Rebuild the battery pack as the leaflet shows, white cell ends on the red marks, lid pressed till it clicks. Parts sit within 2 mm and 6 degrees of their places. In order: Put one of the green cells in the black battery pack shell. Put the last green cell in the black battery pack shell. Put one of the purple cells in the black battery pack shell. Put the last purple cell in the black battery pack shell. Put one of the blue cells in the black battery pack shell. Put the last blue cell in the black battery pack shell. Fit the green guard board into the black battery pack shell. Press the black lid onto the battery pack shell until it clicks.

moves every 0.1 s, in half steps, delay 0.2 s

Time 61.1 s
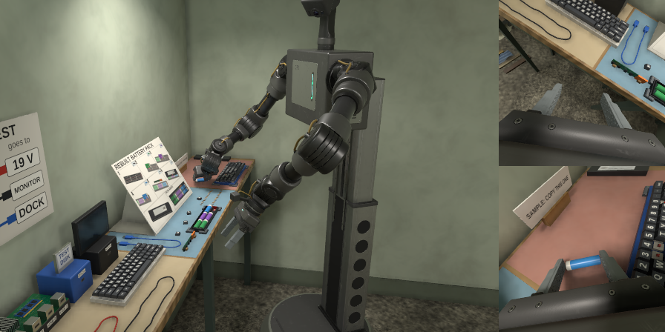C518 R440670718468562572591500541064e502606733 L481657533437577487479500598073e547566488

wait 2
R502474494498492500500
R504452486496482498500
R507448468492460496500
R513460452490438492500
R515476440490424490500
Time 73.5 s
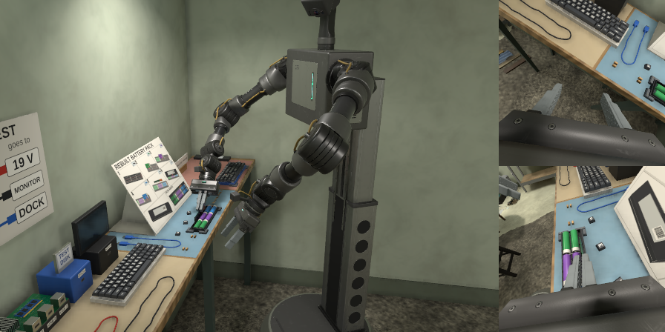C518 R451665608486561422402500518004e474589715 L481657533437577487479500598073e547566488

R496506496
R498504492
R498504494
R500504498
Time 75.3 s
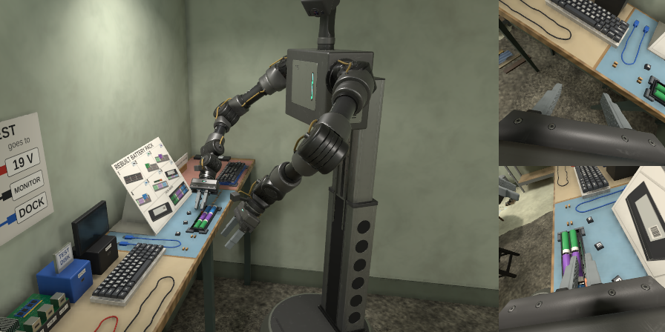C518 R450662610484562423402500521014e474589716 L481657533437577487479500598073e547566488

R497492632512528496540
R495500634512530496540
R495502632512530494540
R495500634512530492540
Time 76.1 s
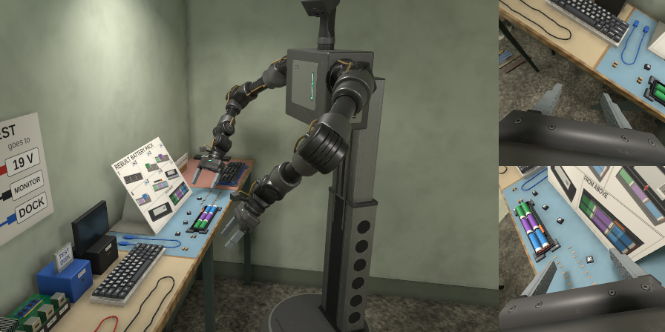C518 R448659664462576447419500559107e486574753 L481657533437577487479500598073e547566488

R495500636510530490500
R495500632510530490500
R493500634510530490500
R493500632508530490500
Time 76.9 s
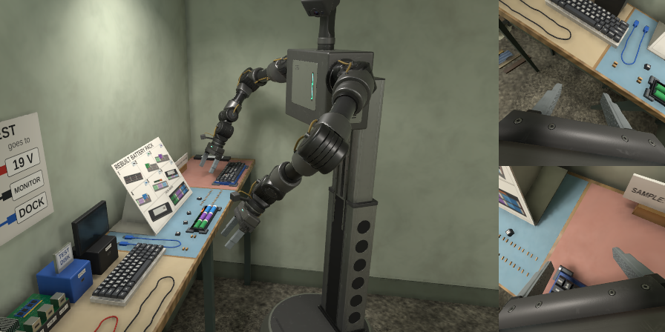C518 R446659719457587475451500587110e502554773 L481657533437577487479500598073e547566488

R495500634506530488500
R495500634504530486500
R495500630504530486500
R495500632504530486500
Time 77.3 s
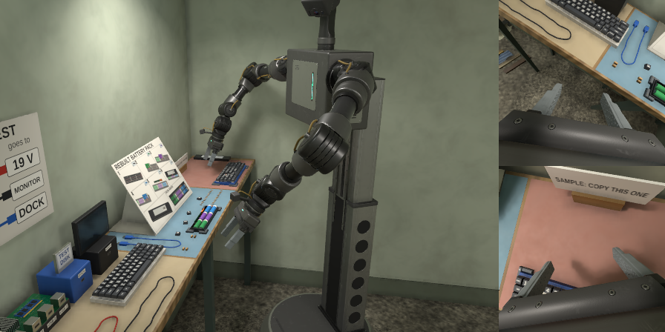C518 R445659751462592490475500597110e507548777 L481657533437577487479500598073e547566488

R495500632502530488500
R495500632502530488500
R495500630502528486500
R494506614500526488500
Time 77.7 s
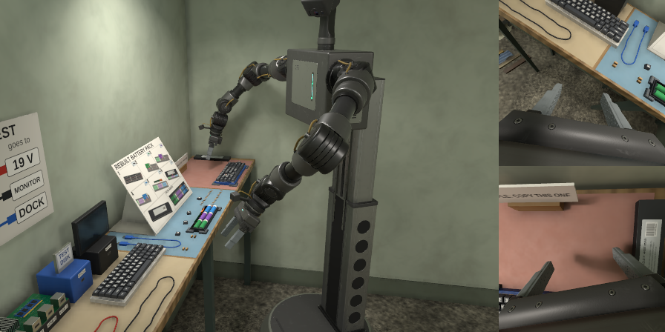C518 R443659780470595498497501600110e508547778 L481657533437577487479500598073e547566488

R496514598500522490500
R495522568502516492500
R497524536
R498522512e482522482
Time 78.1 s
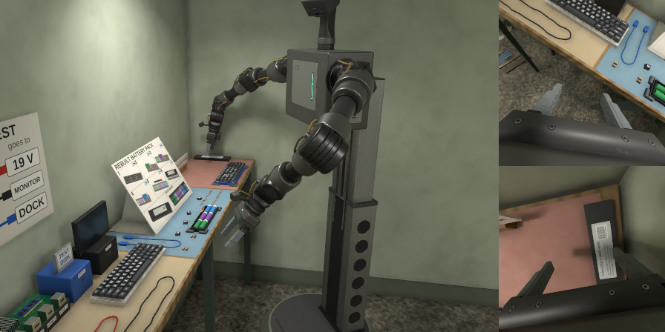C518 R443661803478598502515501599110e502554773 L481657533437577487479500598073e547566488

R500510504502500500500
R500502500
hold
R500500498500500500500
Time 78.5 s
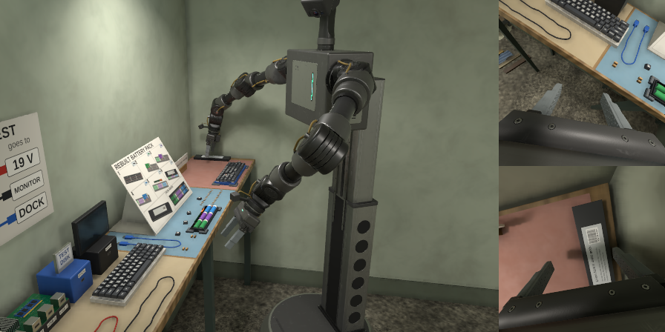C518 R442664806480598504517500599110e497560769 L481657533437577487479500598073e547566488

hold
hold
R500500500
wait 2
R500522508
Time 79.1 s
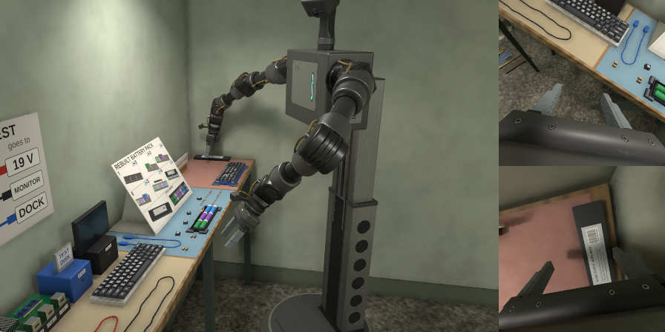C518 R442664806480598504517500598110e497560769 L481657533437577487479500598073e547566488

R500540514
R500544508
R498532504
R500518500
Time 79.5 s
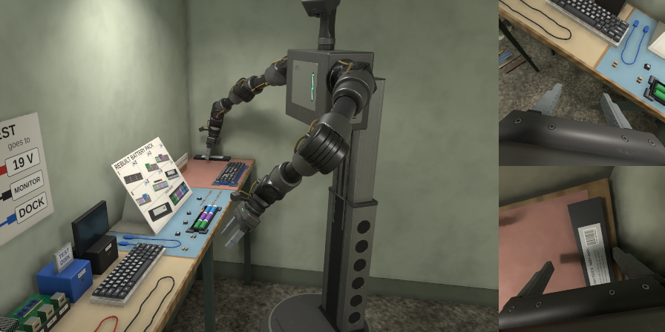C518 R442670808480598503517500599110e495566764 L481657533437577487479500598073e547566488

hold
hold
R500500502
hold
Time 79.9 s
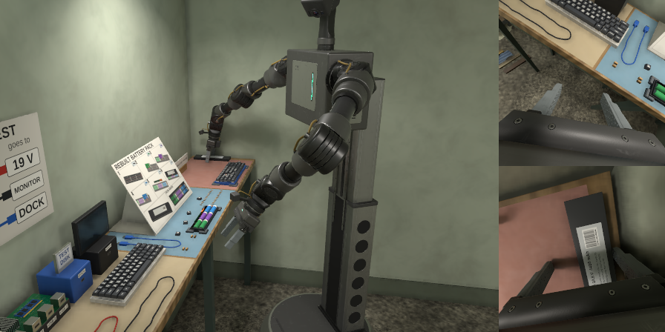C518 R442673808480598503517500599110e493573759 L481657533437577487479500598073e547566488

R500500500500500500460
R500500500500500500460
R500498500500500500460
R500500498500500500460
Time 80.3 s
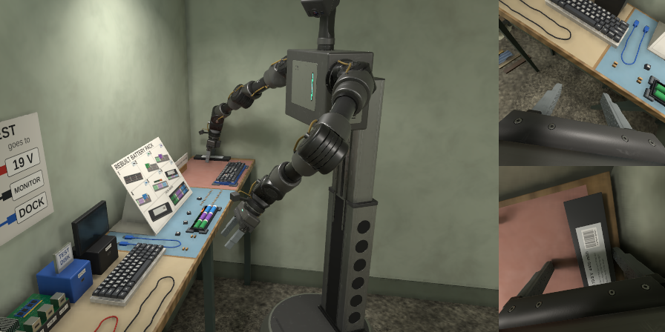C518 R442673808480598504517500598110e493573759 L481657533437577487479500598073e547566488

R500500500500500500460
R500500500500500500474
hold
hold
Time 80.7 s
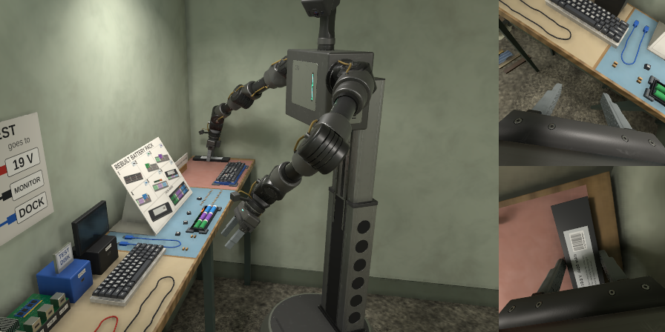C518 R442673808480598503517500598059e492574759 L481657533437577487479500598073e547566488

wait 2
R502472498500502500500
R504446492
R509438470500508500500
R515448442498514500500
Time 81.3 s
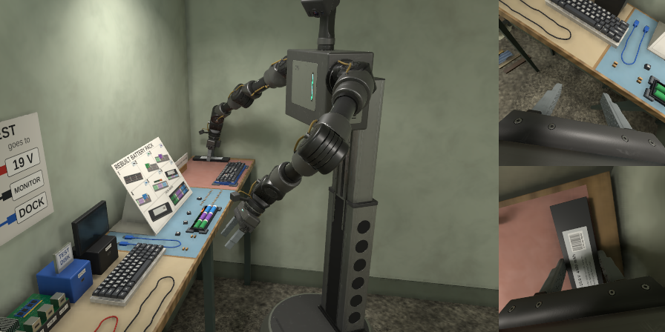C518 R442672807480598504518500598058e494570762 L481657533437577487479500598073e547566488

R517454424498516500500
R522472402498522500500
R528492379500528500500
R531500369500532498500
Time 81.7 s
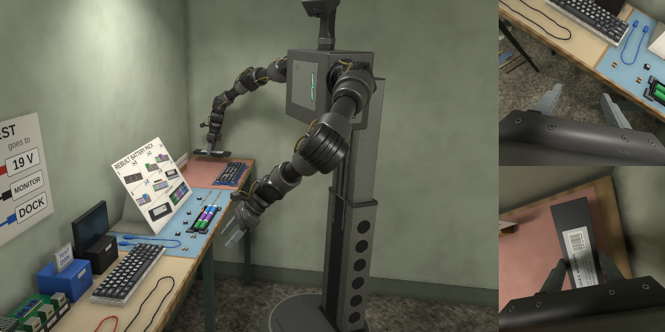C518 R445660797480598506526500596058e504552775 L481657534437577487479500598073e547566488

R531500369498532498500
R529500369498530500500
R529502369500530500500
R530502371500530498500
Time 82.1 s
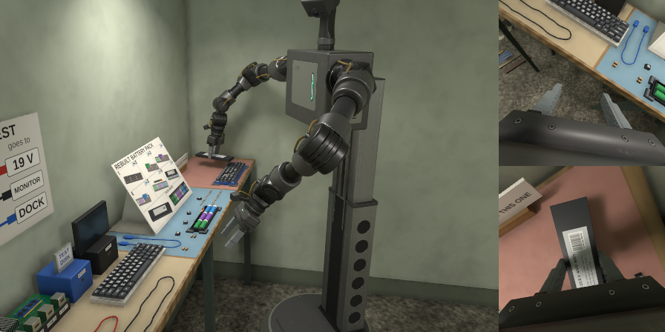C518 R451659771482598510547500588058e507548777 L481657533437577487479500598073e547566488

R531502369498530498500
R531500369498532500500e445544453
R529500369500532500500e435552439
R529500369500532498500e429560423
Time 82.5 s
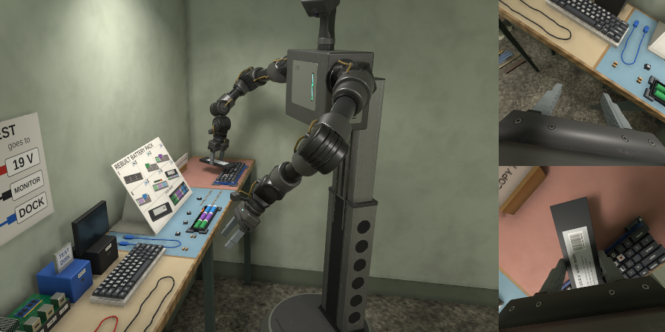C518 R458659743484598514566500575058e500554772 L481657533437577487479500598073e547566488

R531502367500532498500e416552406
R529502367500532498500e400528386
R527500367502532498500e393512368
R523500368502532498500e397496348
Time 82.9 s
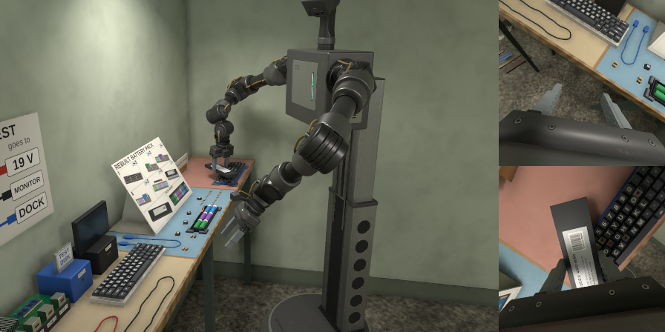C518 R464659715487598516581501558058e486565757 L481657533437577487479500598073e547566488

R519500366502532498500e407482336
R515500368500532498500e423468329
R513500368500532500500e441462327
R511498368500532500500e459454329
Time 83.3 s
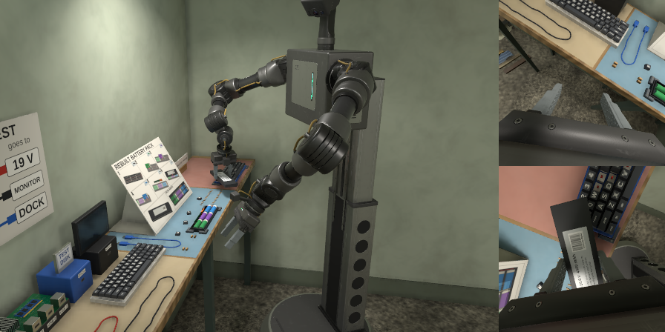C518 R469659690491598519591500541058e464565726 L481657533437577487479500598073e547566488

R509498368500532498500e481466342
R509498368500532498500e501488360
R511498366500532500500e513490366
R509500366498532500500e524494374
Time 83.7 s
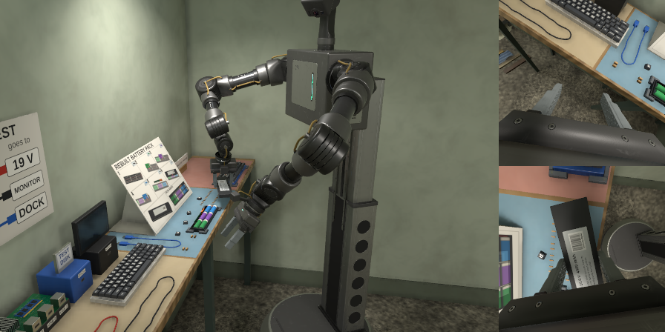C518 R471659662496598521598500518058e455557690 L481657533437577487479500598073e547566488

R508502374498530500500
R508512392500524500500
R508524416500520502500
R505530450498512502500
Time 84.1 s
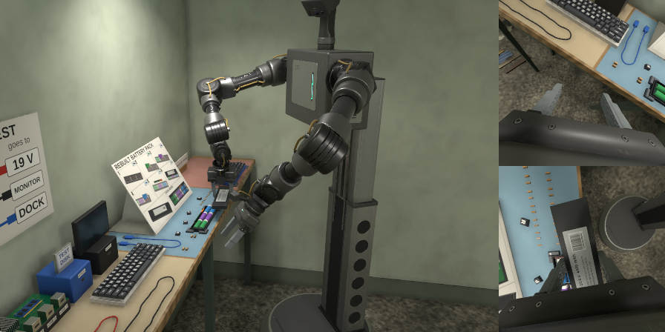C518 R473659630502598521600500491058e460557663 L481657533437577487479500598073e547566488

R502528480
R498516496
hold
R500500502500500500500
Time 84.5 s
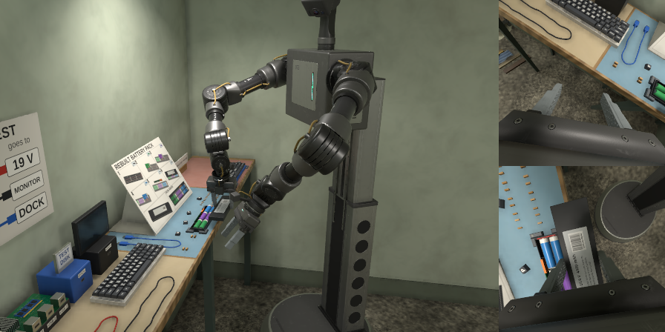C518 R475665617504598521598500482058e466562652 L481657533437577487479500598073e547566488

hold
hold
hold
hold
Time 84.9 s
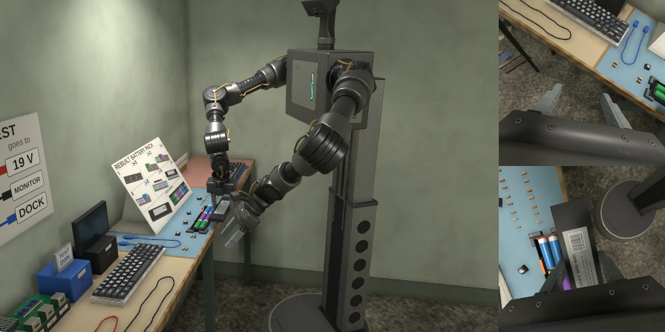C518 R474665617504598520598500482058e467563652 L481657533437577487479500598073e547566488

hold
R496500500
R474502491500500502500
R450504483500500504500
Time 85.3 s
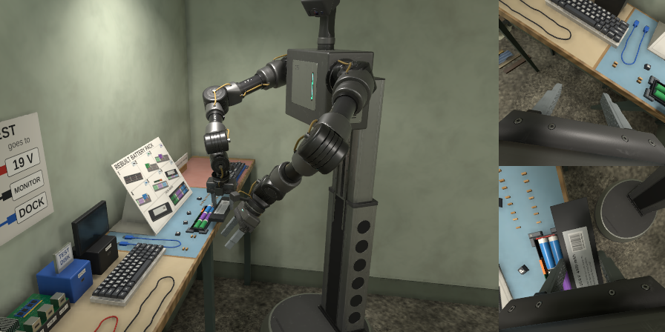C518 R474665618504598520598500482058e467563652 L481657533437577487479500598073e547566488

R434504477500500504500
R430506475500500506500
R446510481
R470514491500498504500
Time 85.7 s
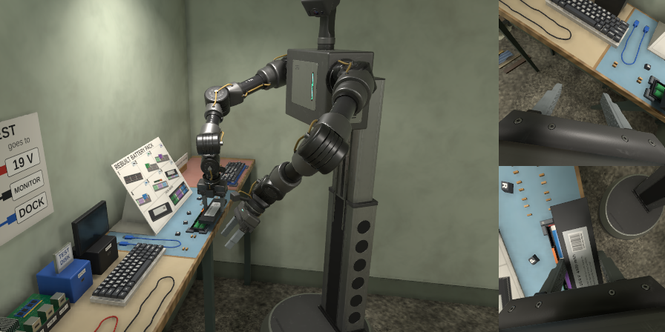C518 R463666614502598521598502482058e468563649 L481657533437577487479500598073e547566488

R488514496
R496512498500500502500
R498510498
R498504496
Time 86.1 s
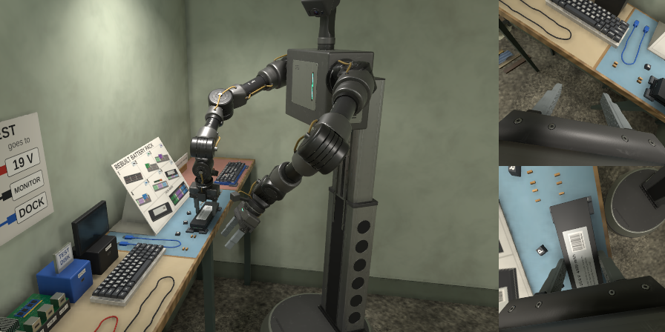C518 R457669612500598521598504482058e472565643 L481657533437577487479500598073e547566488

R496504500
R492504506
R494502506500500496500
R496502504500500494500
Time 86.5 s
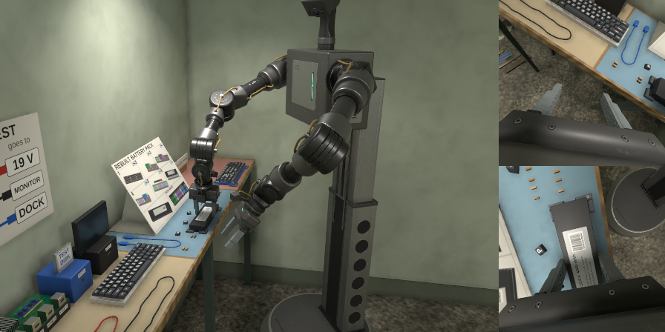C518 R457670611500598521598504482058e473566642 L481657533437577487479500598073e547566488

R498504500
R502504500500500498500
R502504500
hold
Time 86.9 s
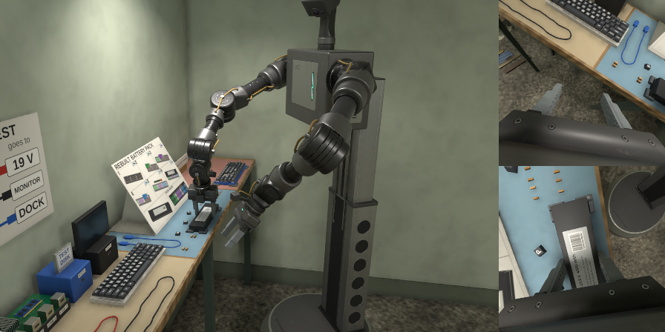C518 R457670612503598521598500482058e474566642 L481657533437577487479500598073e547566488

hold
R500510500
R500514500
R500518500
R500520500
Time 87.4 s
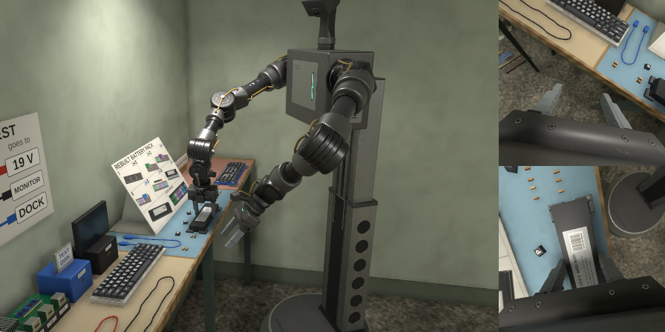C518 R457670612504598521598500482058e475567641 L481657533437577487479500598073e547566488

R500522500
hold
hold
R500510502
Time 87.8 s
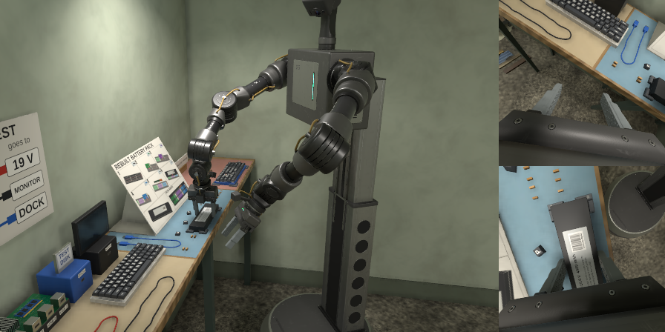C518 R457671611504598521598500482058e475567641 L482657533437576487479500598073e547566488

R500500502498500500500
R500498502
R500496502
hold
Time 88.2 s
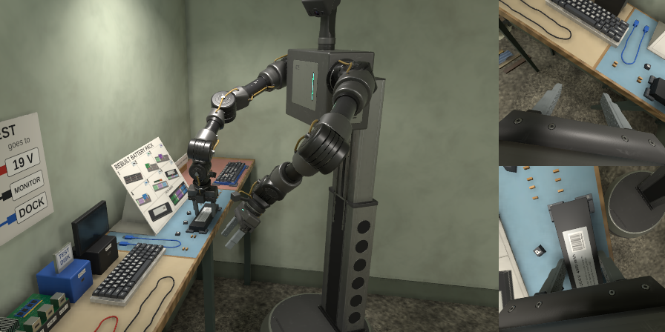C518 R457671611504598521598500482058e474567642 L482657533437577487479500598073e547566488

hold
R500496500
hold
hold
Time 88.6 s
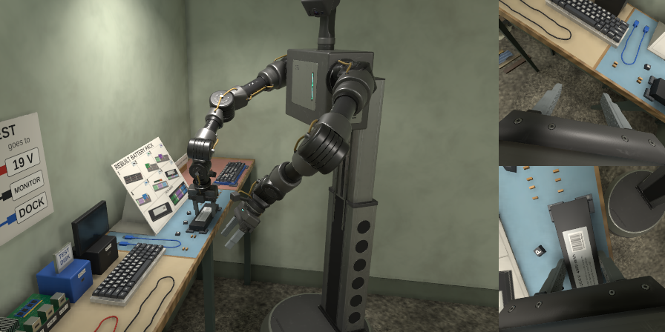C518 R457670612504598520598500482058e474566643 L481657533437577487479500598073e547566488

hold
hold
R500500500
R500502500500500500520
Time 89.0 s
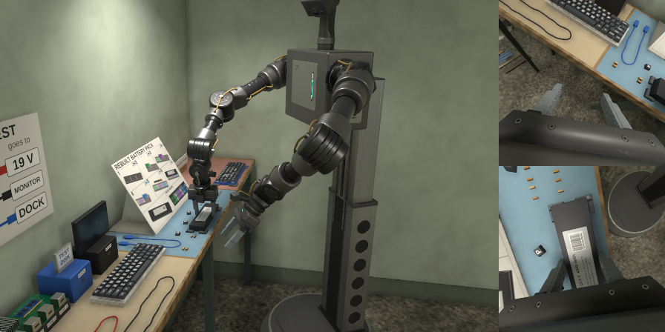C518 R457670612504598520598500482058e474566643 L481657533437577487479500598073e547566488

R500502500
hold
hold
R500496502
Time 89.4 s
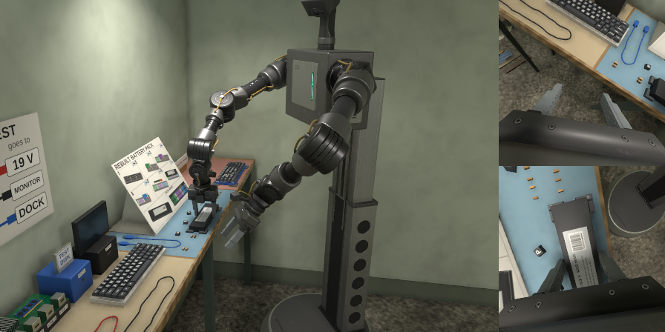C518 R457670612504598521598500482069e474567642 L481657533437577487479500598073e547566488

R500474500e482474506
R500448498
R500430494
R500428490500500498503
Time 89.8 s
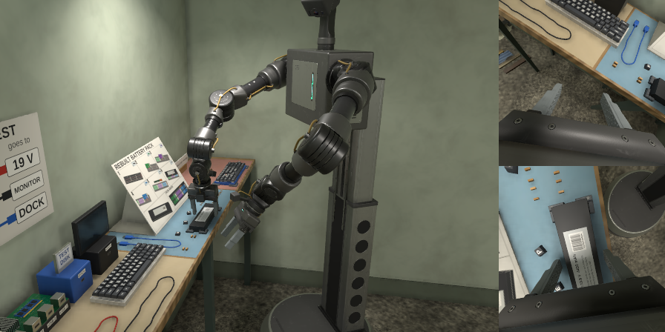C518 R457668611504598520598500482078e472564643 L481657533437577487479500598073e547566488

R498442490
R500462494
R500480498
hold
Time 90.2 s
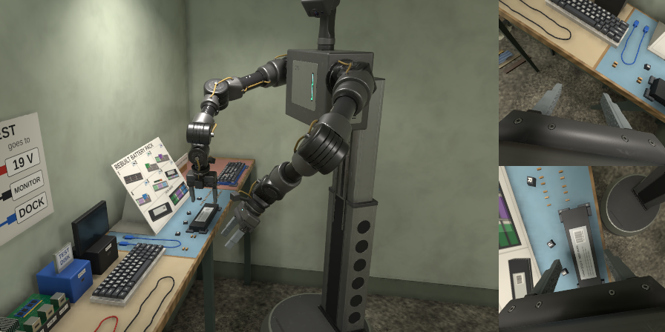C518 R456654610504598520598500482081e468554645 L481657533437577487479500598073e547566488

R500500500
hold
hold
hold
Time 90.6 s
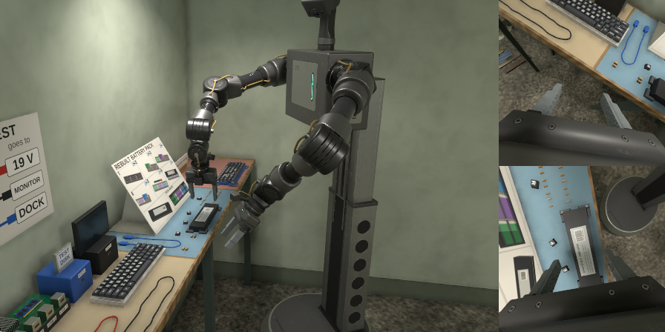C518 R456652609504598520598500482081e467553645 L481657533437577487479500598073e547566488

hold
hold
hold
hold
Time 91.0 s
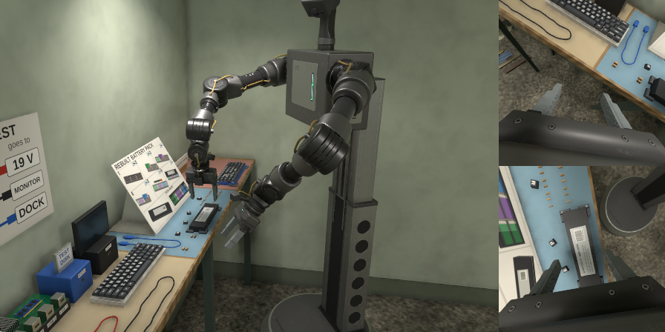C518 R456652609504598520598500482081e467553645 L481657533437577487479500598073e547566488

hold
hold
hold
hold
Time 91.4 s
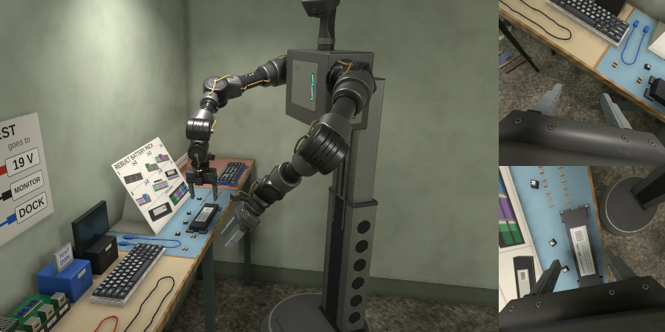C518 R456652609504598520598500482081e467553645 L481657533437577487479500598073e547566488

done
